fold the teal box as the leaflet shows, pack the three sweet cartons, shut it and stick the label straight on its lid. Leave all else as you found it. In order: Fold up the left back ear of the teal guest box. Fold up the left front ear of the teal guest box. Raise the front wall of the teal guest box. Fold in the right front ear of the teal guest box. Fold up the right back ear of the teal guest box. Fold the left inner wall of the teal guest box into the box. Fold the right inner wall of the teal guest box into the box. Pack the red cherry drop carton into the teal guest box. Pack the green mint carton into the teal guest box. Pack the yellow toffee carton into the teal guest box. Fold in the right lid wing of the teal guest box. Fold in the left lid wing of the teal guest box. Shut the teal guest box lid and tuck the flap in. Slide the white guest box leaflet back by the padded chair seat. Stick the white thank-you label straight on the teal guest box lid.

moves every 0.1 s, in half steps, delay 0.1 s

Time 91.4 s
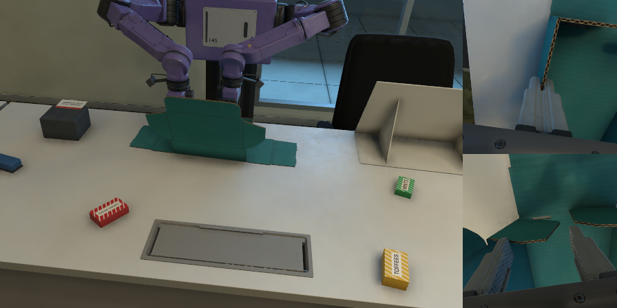C533 R468666543500600496511504599069e410590602 L509671565500600500485500401003e583586585

R501540527
R499544511508500498500e493524498
hold
R496540499
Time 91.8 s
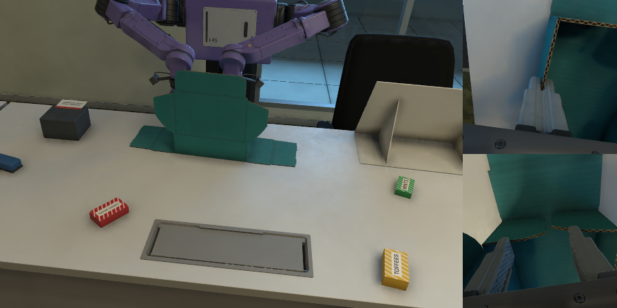C533 R469668549499600496511504599067e408589603 L509671565500600500485500401003e583586585

hold
hold
R495536497
R495532497
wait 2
L502516493500496500512
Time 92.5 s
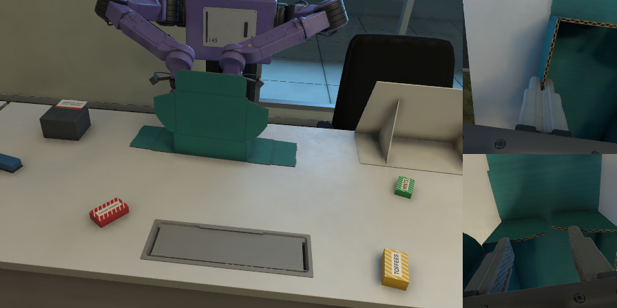C533 R469668549499600497511503599067e408590603 L509671565500600500485500401003e583586585

L503510495500498500527
L501500498500500500500
L502482500500500500500
L504460499500490500500
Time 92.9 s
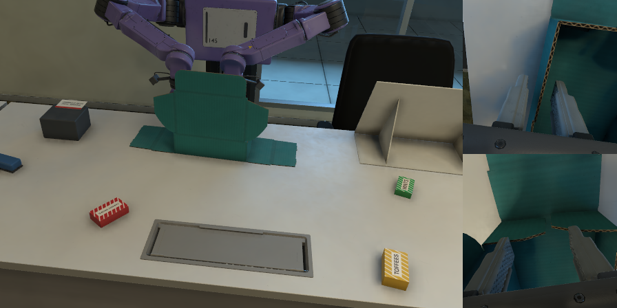C533 R469668549499600497511503599067e408590603 L509672565500600500485500401030e584586586

L508444492500478500500e517466516
L530450474500470500500e530472519
L560472458502468500500e546488519
L585494443502466500500e557500521
